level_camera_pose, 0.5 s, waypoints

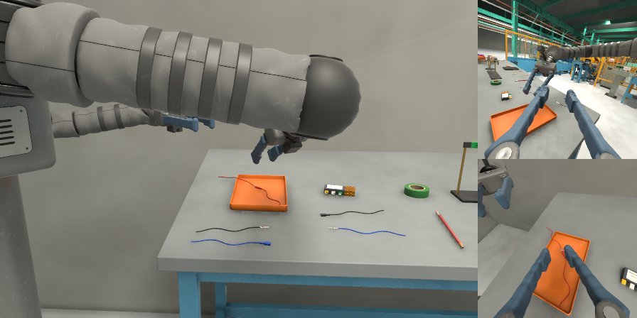R 66 290 987, -33 62 72, 91 0 42, 31. L -96 217 1034, 66 0 -75, -75 0 -66, 37. Camera 406, 0 29 96, 100 0 0
R516573497467562572591500542031 L476554509566500425425500434037

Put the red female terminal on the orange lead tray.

done
